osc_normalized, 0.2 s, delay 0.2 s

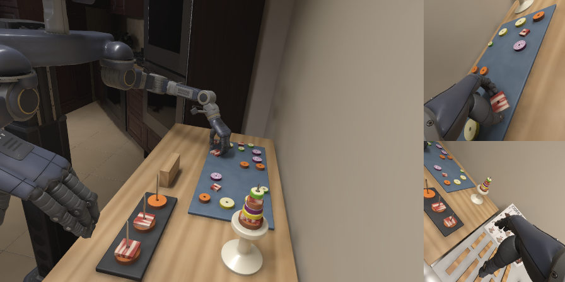R 442 -432 273, -1 1 -100, 88 48 0, 96, tips 15 -12 123, 21 106 124, 4 106 125, -13 107 122, -28 104 102. L 476 368 37, 0 0 -100, -91 42 0, 45, tips 15 -16 125, 23 -77 126, 6 -77 126, -10 -40 66, -22 -39 59. Base. Camera 717 -625 542, -24 88 -42, 94 32 12

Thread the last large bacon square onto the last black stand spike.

[0.000, -0.003, -0.001, 0.000, 0.000, 0.000, -1.00, 0.000, 0.000, 0.000, 0.000, 0.000, 0.000, 0.000, 0.000, 0.000, 0.000, 0.000, 0.000, 0.000, 0.000, 0.000, -0.001, -0.001, -0.003, 0.000, 0.000, 0.000, 0.43, -0.001, -0.006, -0.005, 0.001, -0.009, 0.000, 0.000, -0.006, 0.000, 0.000, 0.000, 0.000, 0.000, 0.000, 0.000, 0.000, 0.000, 0.000]
